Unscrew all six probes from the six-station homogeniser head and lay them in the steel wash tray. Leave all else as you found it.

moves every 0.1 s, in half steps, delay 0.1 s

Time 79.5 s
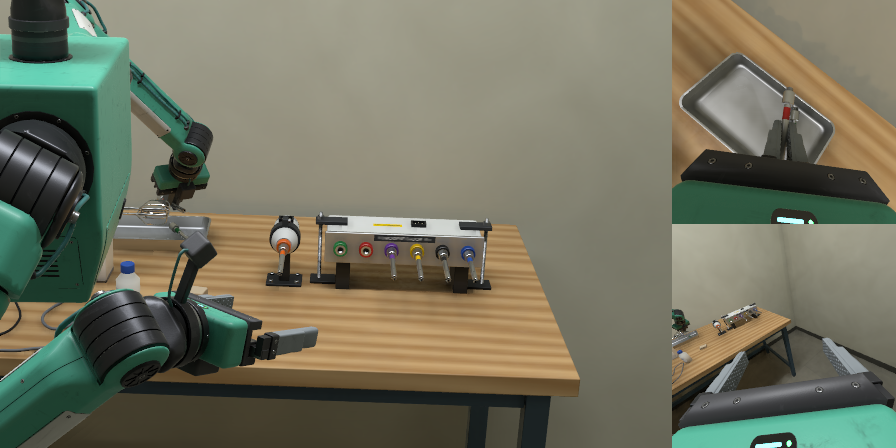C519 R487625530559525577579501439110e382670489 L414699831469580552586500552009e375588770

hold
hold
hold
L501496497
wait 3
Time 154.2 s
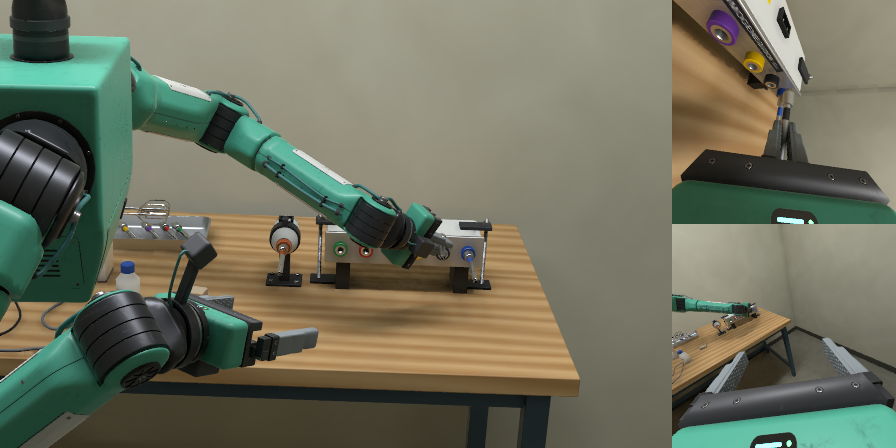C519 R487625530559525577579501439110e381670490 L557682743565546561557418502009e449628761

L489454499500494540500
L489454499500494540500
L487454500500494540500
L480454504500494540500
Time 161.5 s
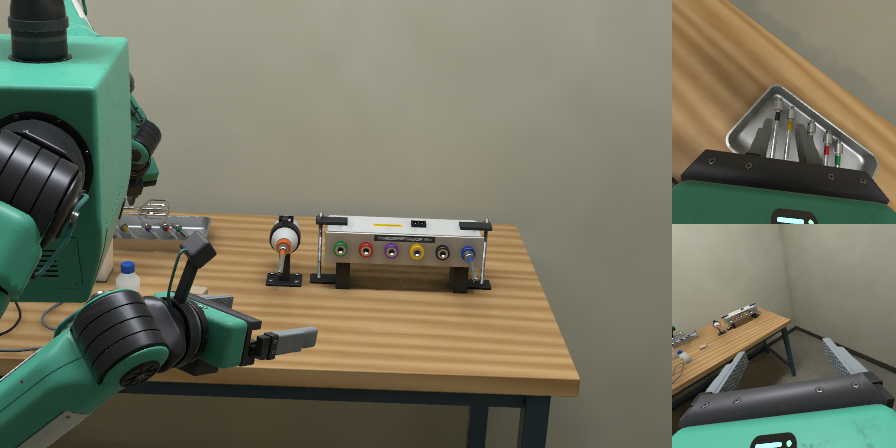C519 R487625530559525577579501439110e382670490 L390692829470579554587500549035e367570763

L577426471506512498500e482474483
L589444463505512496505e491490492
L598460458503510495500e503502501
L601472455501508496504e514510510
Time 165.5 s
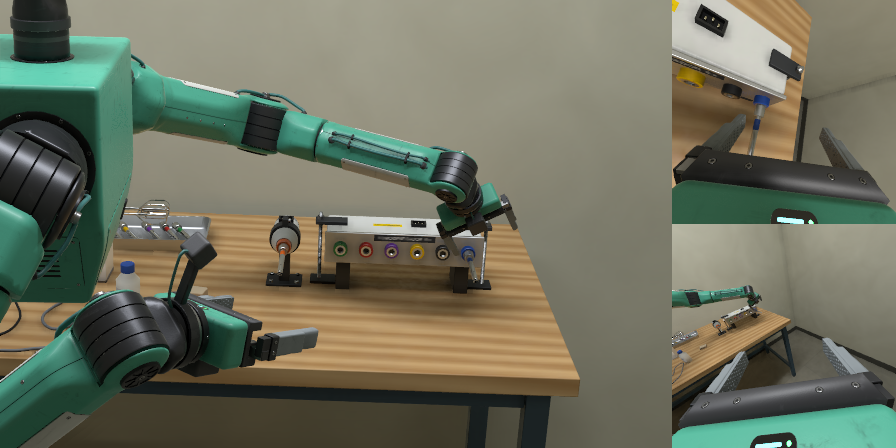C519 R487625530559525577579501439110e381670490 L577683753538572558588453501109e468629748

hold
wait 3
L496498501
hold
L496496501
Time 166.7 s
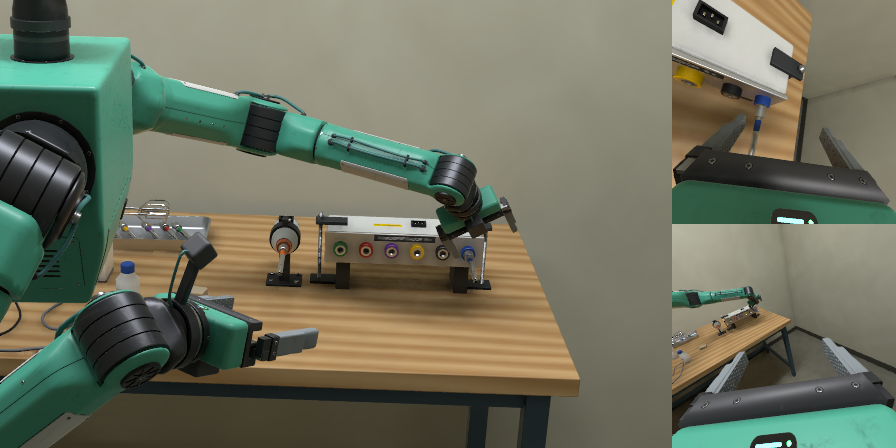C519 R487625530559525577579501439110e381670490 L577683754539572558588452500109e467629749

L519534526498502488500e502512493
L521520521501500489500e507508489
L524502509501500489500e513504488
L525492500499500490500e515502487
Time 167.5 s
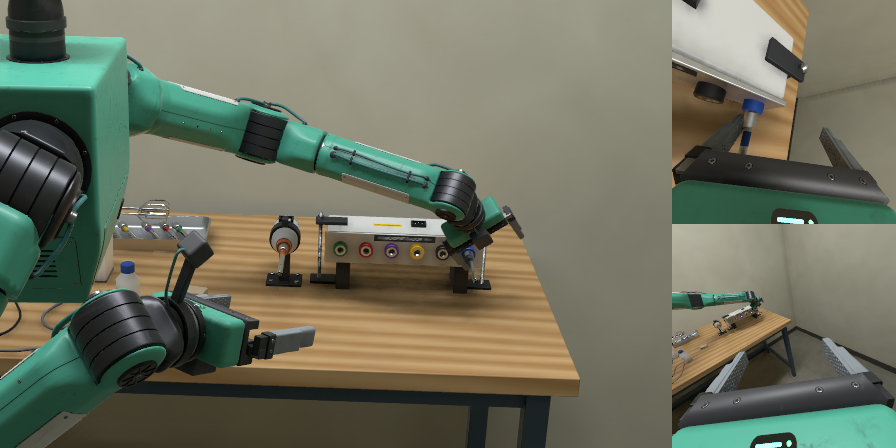C519 R486624530559525577579501439110e382670490 L582690759546568557582443501110e469632746

L549464495502506468500
L549460495502506460500
L546454494502506453500
L544450494501508451500
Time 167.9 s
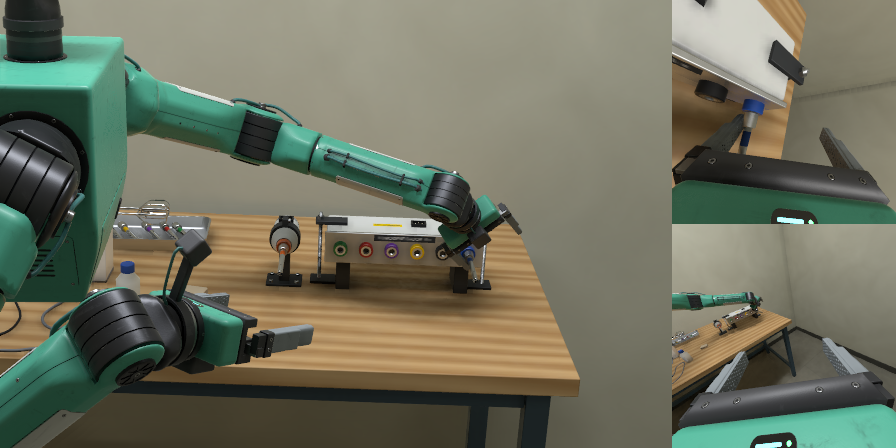C519 R486624530559525577579500439110e382670489 L582688759553562558575433503110e465633749

L542448493501508449500
L540444494503506449500
L537440492503506451500
L529432493503504455500
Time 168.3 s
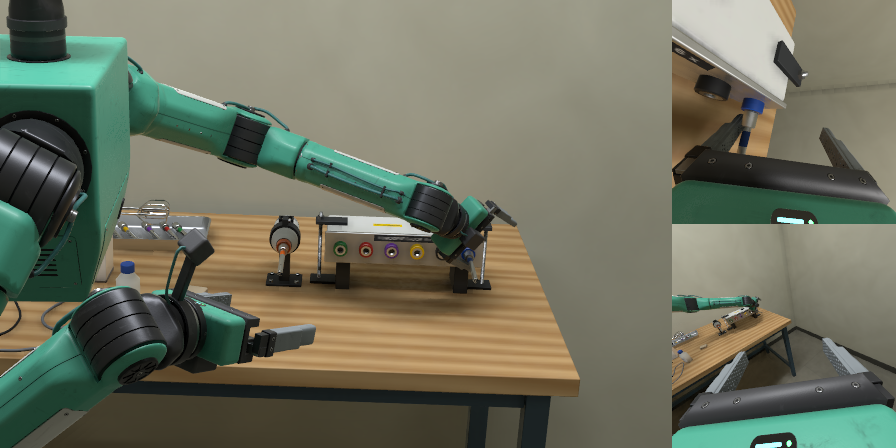C519 R486624531559525577579501439110e382670489 L582688759565550557560420502110e460636751

L523430493504504465500
hold
hold
hold
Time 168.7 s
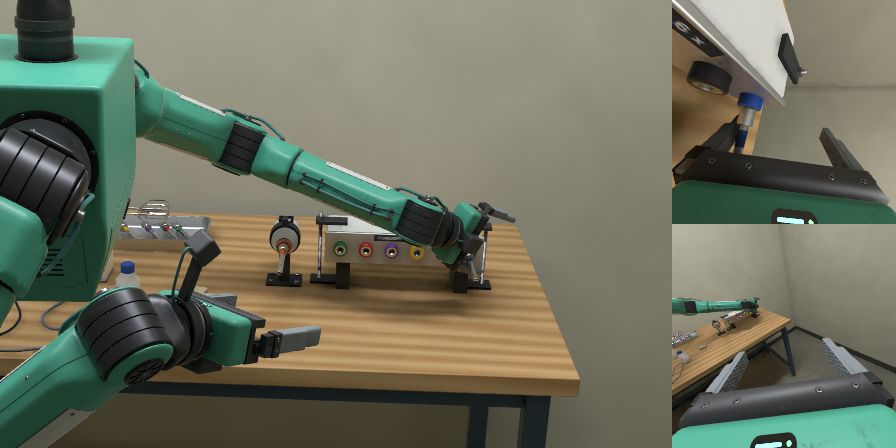C519 R488625530559525577579501439110e381670490 L584686758574537556544410501110e457639752

hold
L511464501500500513500
L505486503501500529500
L496502501502500539500
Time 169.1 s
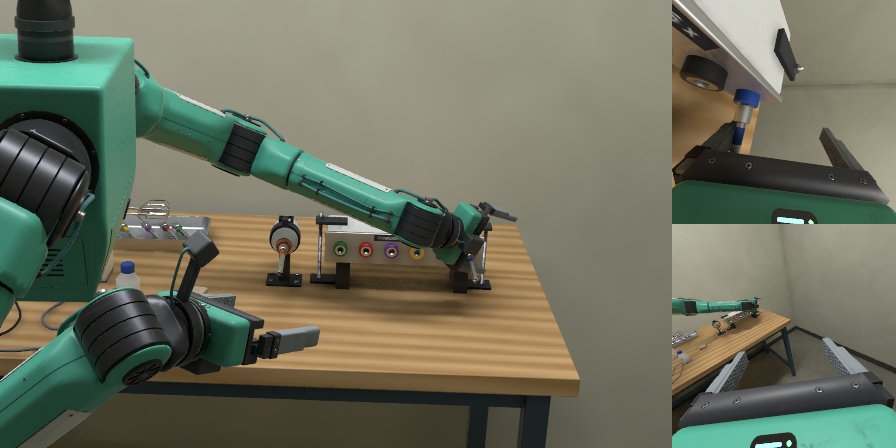C519 R487624530559525577579501439110e381670490 L584686758574537556545411500110e457638752

L484514501501500542500e528474495
L470520497501500544500
L462522493501500544478
L464522486501500542500
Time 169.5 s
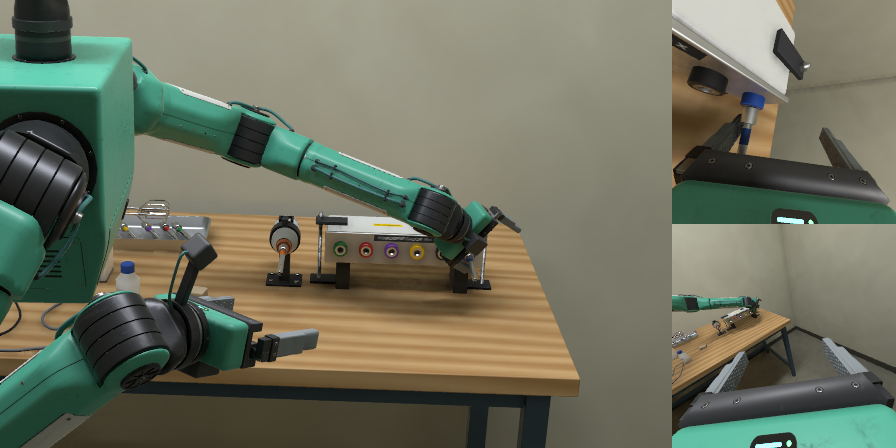C519 R487625529559525577579501439110e381670490 L582690758561555556567426499109e461634751

L467518483501500542465
L468512479501500542500
L470508478500500540469
L474502479500500540500
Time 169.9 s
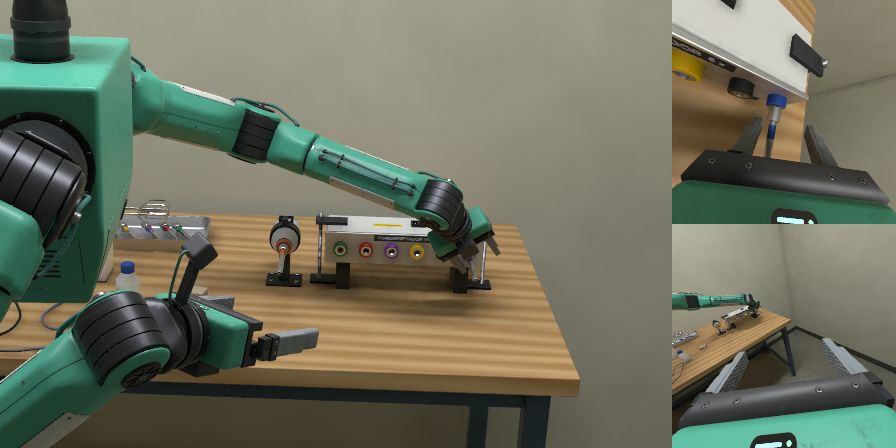C519 R487625530559525577579501439110e381670490 L574695754540572557588452499052e466632749

L479498481500500540471
L488496481500500540500
L495498485500500540500
L504498486501500537500
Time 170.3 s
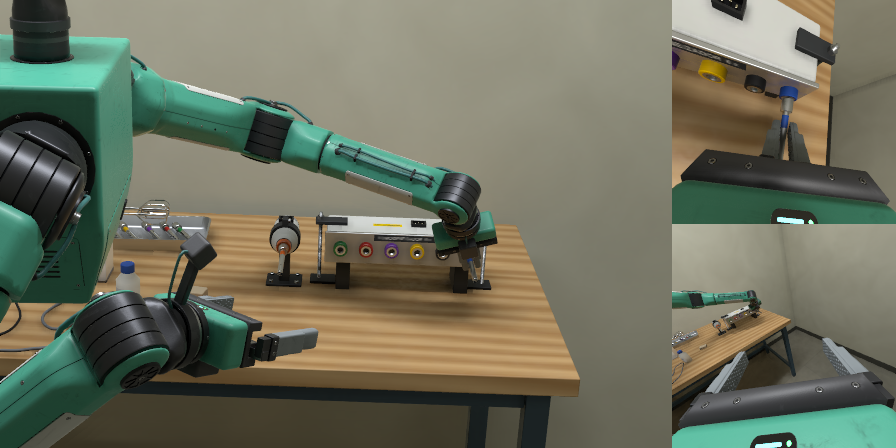C519 R487625530559525577579501439110e381670490 L571695750518580557598479499012e474630742

L508502491501500535500
L508518493501500523500
L506536494
L505552496
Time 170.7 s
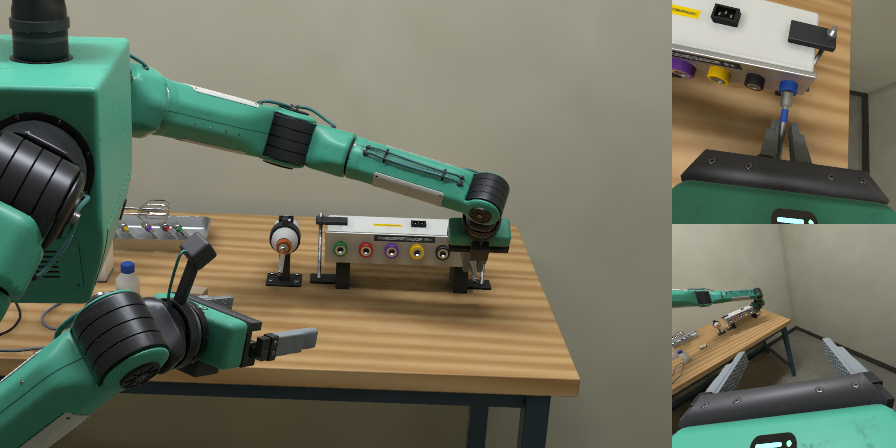C519 R487625530559525577579501439110e381670490 L571697749500582558600501500014e482631732

L503552497
L493534498
L483510499
L484480501499500498500
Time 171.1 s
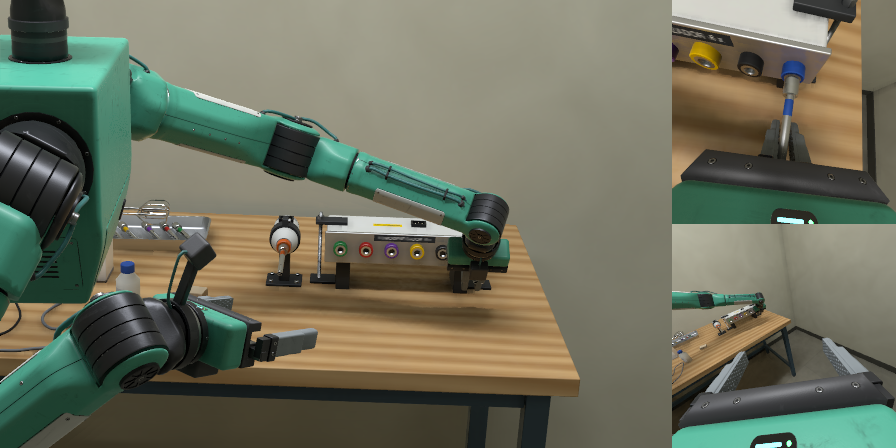C519 R487625530559525577579501439110e381670490 L571705748501582557600500499012e481634732

L488458502
L492444501e496472520
L492442501
L492460501
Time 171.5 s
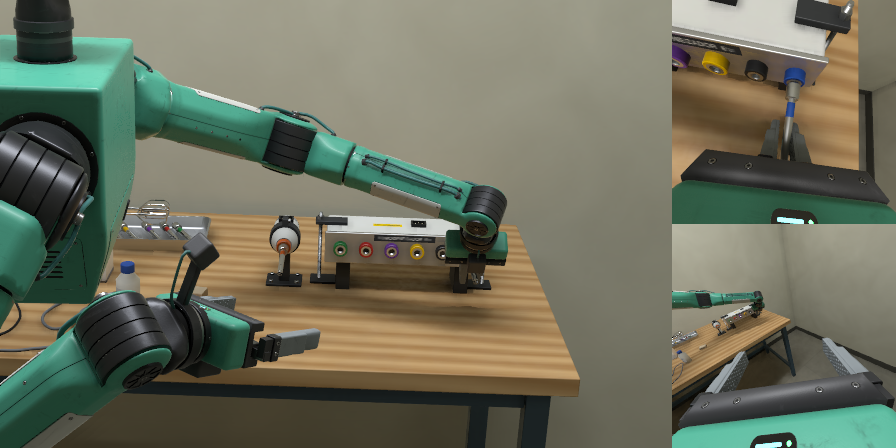C519 R487625530559525577579501439110e381670490 L570698748501582557600500499014e480630736

L492482502
hold
hold
L503494503
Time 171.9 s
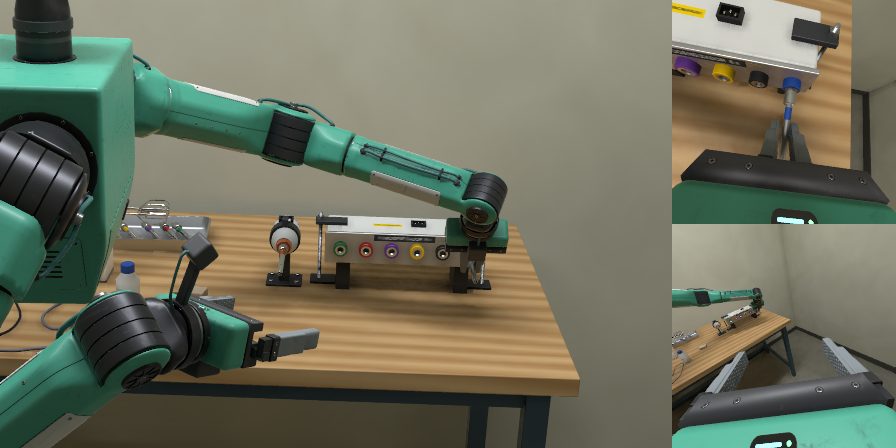C519 R487625530559525577579501439110e381670490 L570695748501582557600499498014e480629737

L515494501
L515510500
L508530498
L506544498
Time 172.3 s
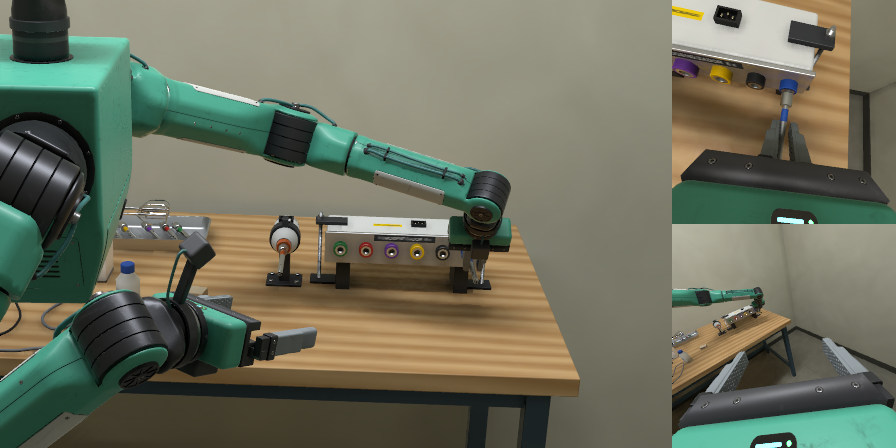C519 R486625530559525577579501439110e381670490 L571695748500582557600500500014e482630733

L504544499
L491530499
L480510498
L481486500
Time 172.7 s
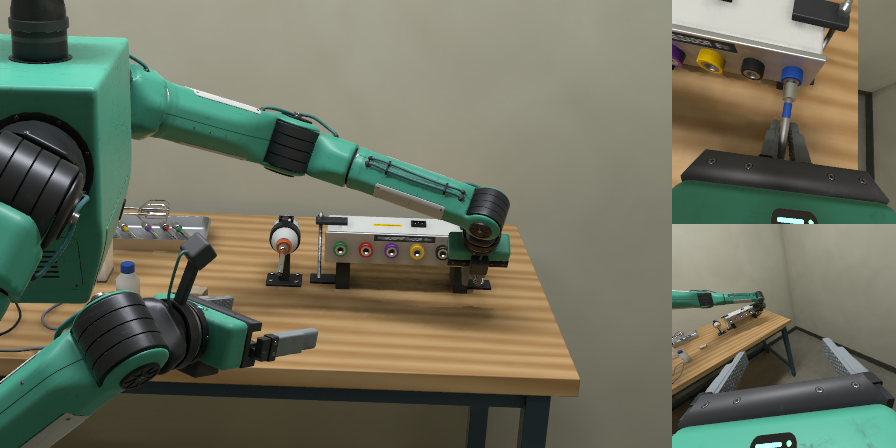C519 R487625530559525577579501439110e381670490 L571702748500582557600500499012e482633732

L488464502
L492450501
L494452500
L504468499
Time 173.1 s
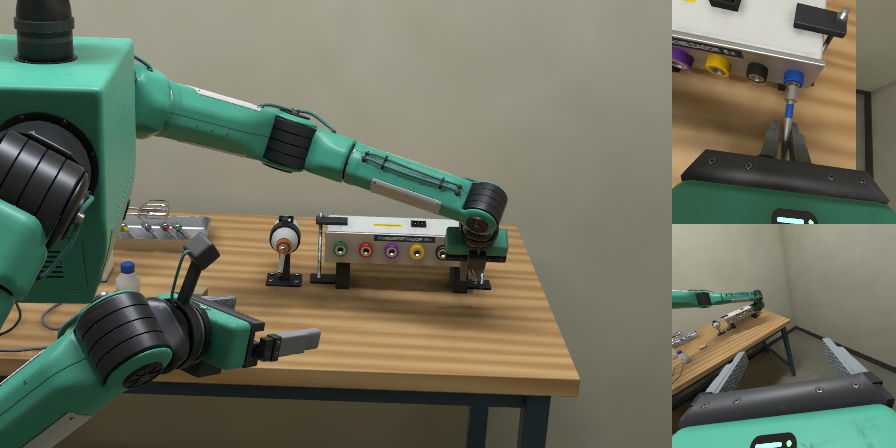C519 R487625530559525577579501439110e381670490 L570698748501582557600500499014e480631736

L515488500
L515512500
L508532499
L506544498
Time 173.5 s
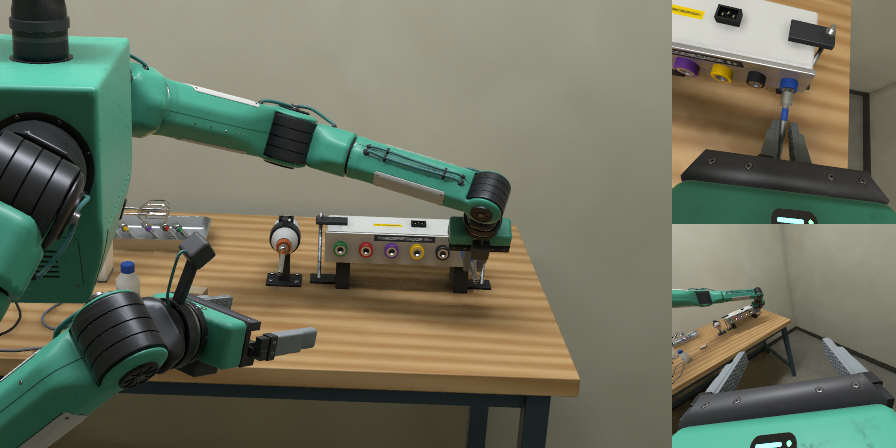C519 R486625530559525577579501439110e381670490 L571695748500582557600500499014e482630734

L504544499
L491530499
L481510500
L482484502
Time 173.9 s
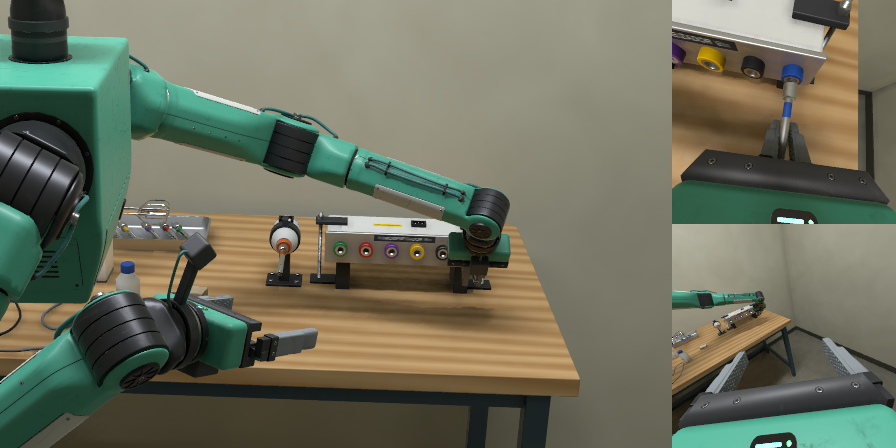C519 R487625530559525577579501439110e381670490 L571703747501582557600500499012e481633733

L488464502
L489454499e499476515
L491452499
L492466501
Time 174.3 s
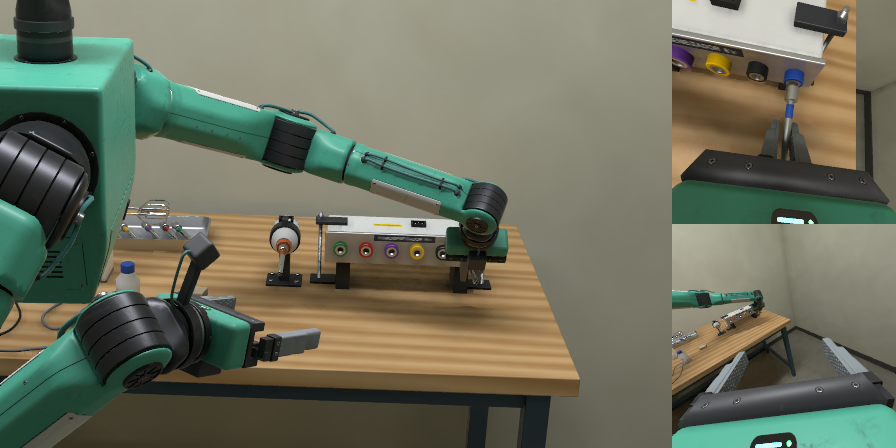C519 R487625530559525577579501439110e381670490 L570697747501582557600499499014e480629736

hold
hold
hold
L503496501
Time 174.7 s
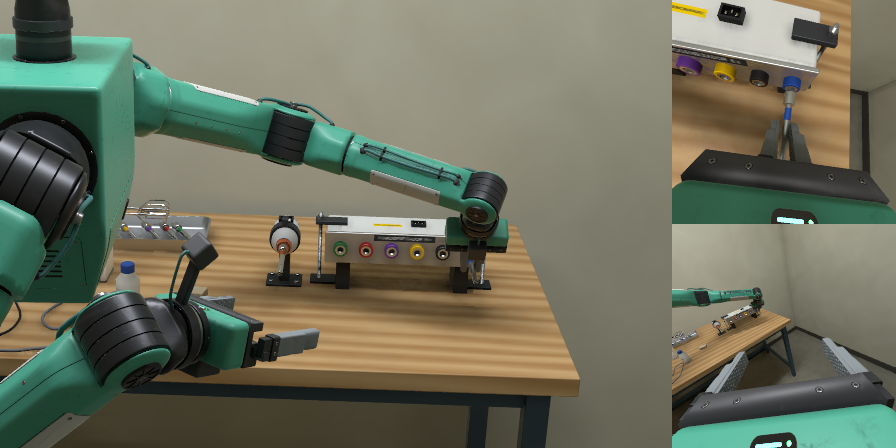C519 R487625530559525577579501439110e381670490 L570694747502582557600499498014e480629737

L513498502
L513512500
L508528498
L506538498
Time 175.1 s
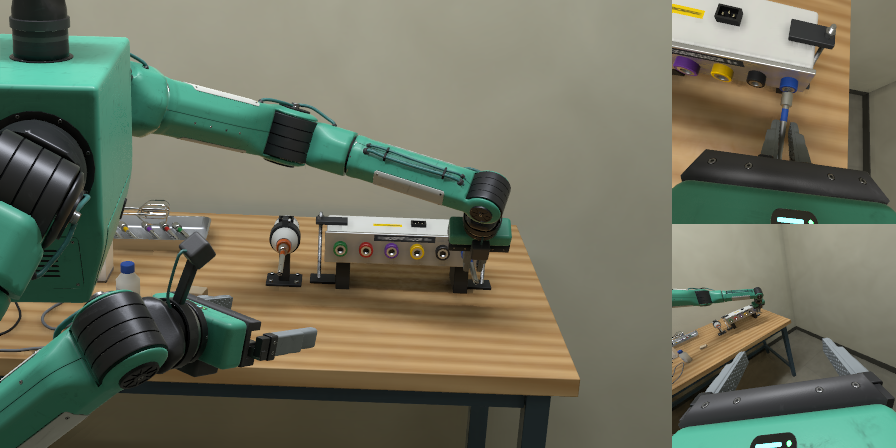C519 R486625530559525577579501439110e381670490 L571695748501582557600500499014e482629734

L502538499
L491526499
L480510498499502498495
L481486500
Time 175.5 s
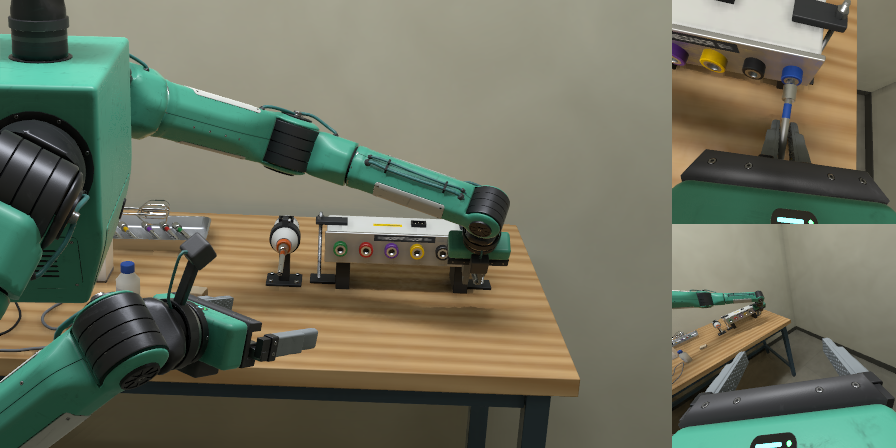C519 R487625530559525577579501439110e381670490 L571702747501582557600500499012e481632733

L488466502500500500500
L487454500
L487456500
L494470502
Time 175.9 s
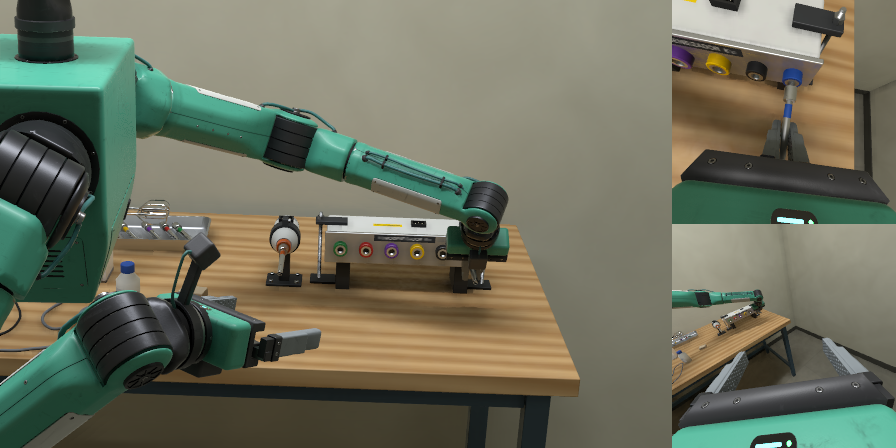C519 R487625530559525577579501439110e381670490 L571697747501582557600499498011e480630736

L503488501500500500490
hold
L501500502
hold
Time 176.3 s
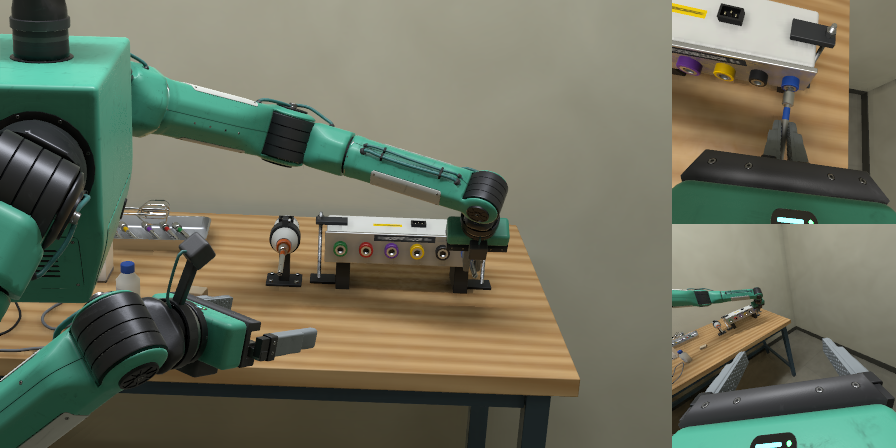C519 R487625530559525577579501439110e381670490 L570694747502582557600499498009e480629736

L499500503499500498500
L499498503499500484500
L499498503499500469500
L499498503498500461500
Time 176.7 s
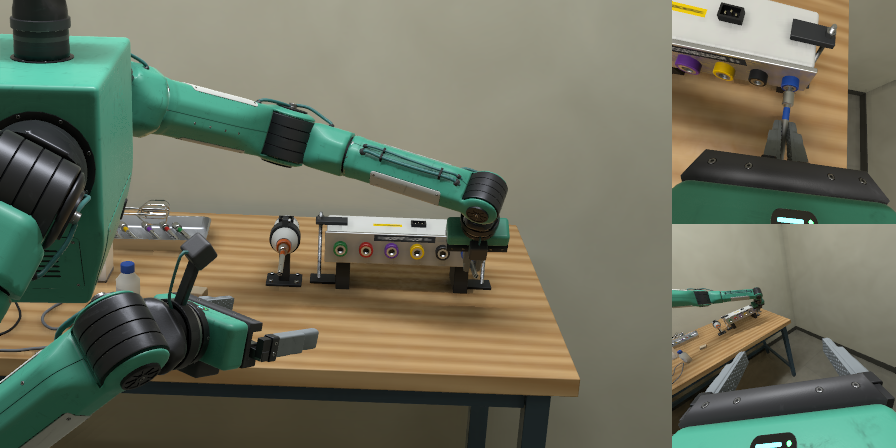C519 R487625530559525577579501439110e381670490 L571694747507582557600492499009e477630740

L499498503499500458500
L500496500499498458500
L500496500500498460500e462504531
L500496500500500460500
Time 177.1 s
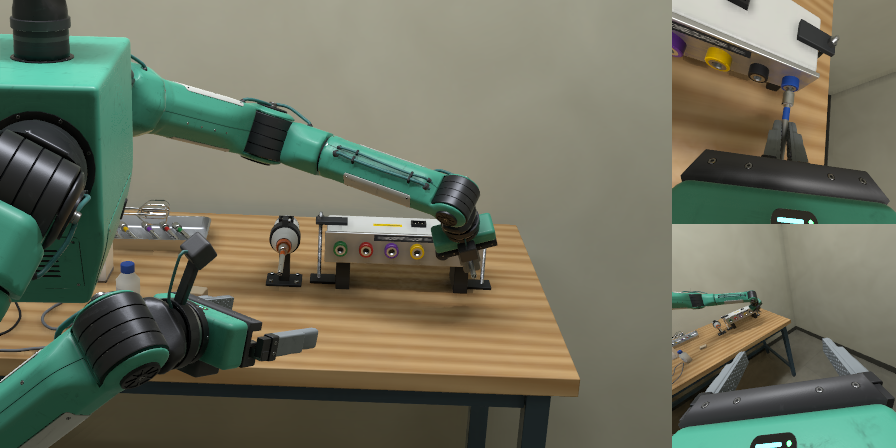C519 R487625530559525577579501439110e381670490 L571694747530577557593464499009e468632747

L499496498499500458500
L499494498499500458500
L501494497499500458500
L501494496500500460500
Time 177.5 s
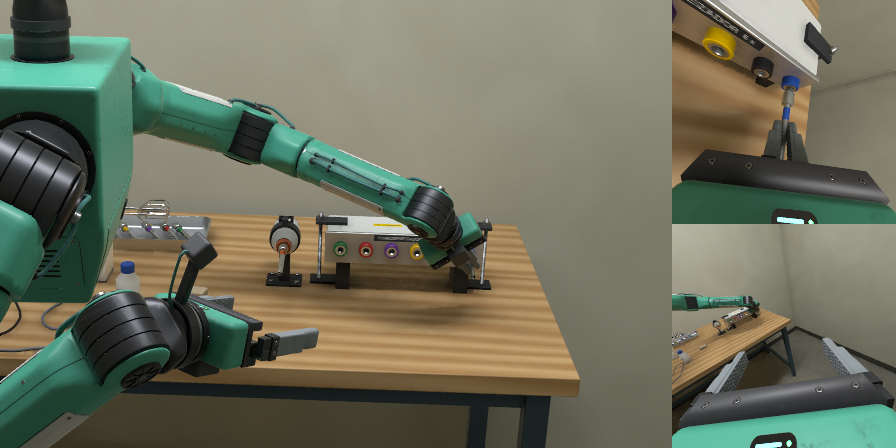C519 R487625530559525577579501439110e381670490 L571694746549566557581441499009e461633751

L501494496501500462500
L499494496500500475500
hold
hold
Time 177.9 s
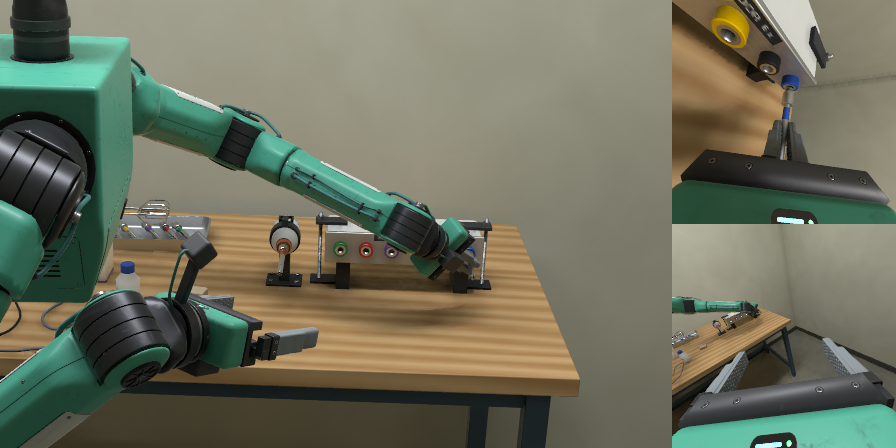C519 R487625530559525577579501439110e381670490 L571693746564552556563423500009e456637753

hold
hold
hold
L497488490501500502500
L495478485500500506500
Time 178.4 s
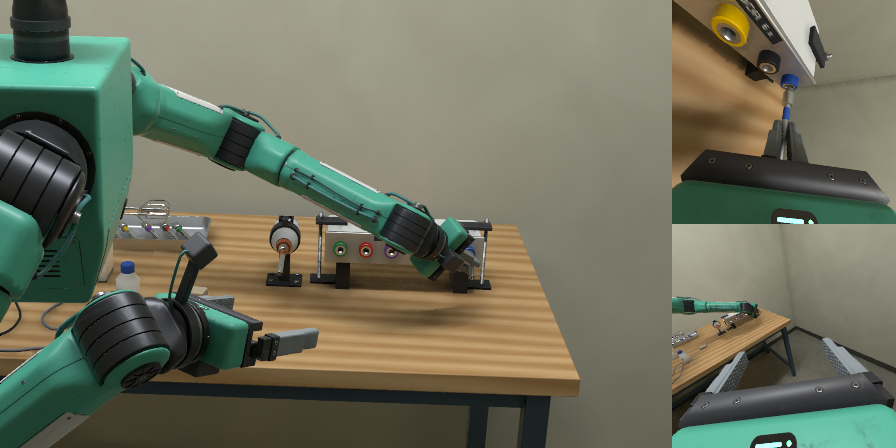C519 R487625530559525577579501439110e381670490 L571694746564552556564423500009e456637753

L494464487500498515500
L490452495503496522500
L487440498503494529500
L485430500502492533500
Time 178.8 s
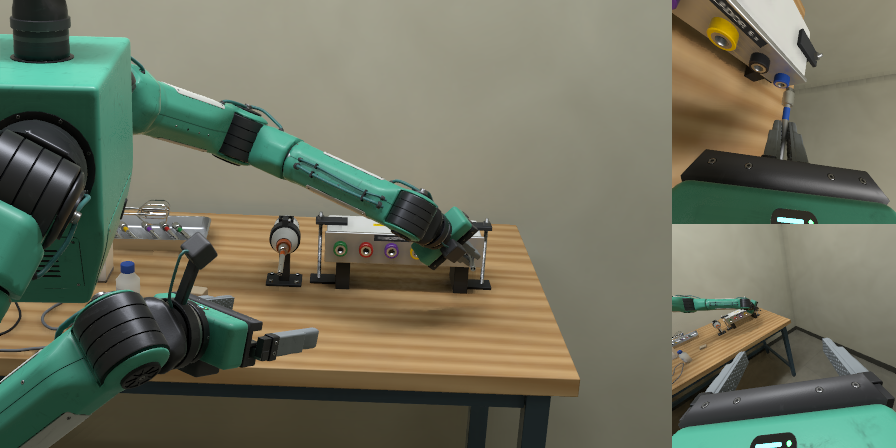C519 R487625530559525577579501439110e381670490 L570686744556559558572431500009e459632754

L480424502503490535500
L473422507503490537500e530456497
L453430517501490537500
L430438531501490535500
